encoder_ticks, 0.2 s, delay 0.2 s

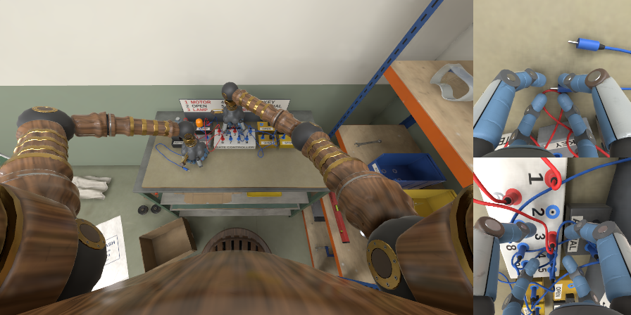R joints 8 56 -71 60 47 -87 93, 787 13 104, 6 -7 -100, 71 -70 9, 68, tips 0 -47 178, 40 0 179, 0 40 179, -47 1 178. L joints 45 78 -126 101 68 -58 2, 590 229 40, 0 0 -100, -43 90 0, 33, tips 0 27 179, 27 0 179, 1 -26 178, -26 1 178. Torso joints 573. Base. Head 0 60. Camera 106 2 920, 50 0 -87, 0 -100 0
2134,2690,1235,2730,2580,1053,3102,68,0,-47,178,40,0,179,0,40,179,-47,1,178,2565,2938,616,3200,2822,1384,2067,33,0,27,179,27,0,179,1,-26,178,-26,1,178,573,0,0,2048,2048,2731

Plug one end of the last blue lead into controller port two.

2244,2671,1237,2964,2600,1014,3130,59,0,-40,179,40,0,179,0,39,179,-42,0,179,2563,2936,614,3196,2823,1385,2065,35,0,26,179,27,0,179,0,-27,179,-28,-1,179,572,0,0,2048,2049,2731
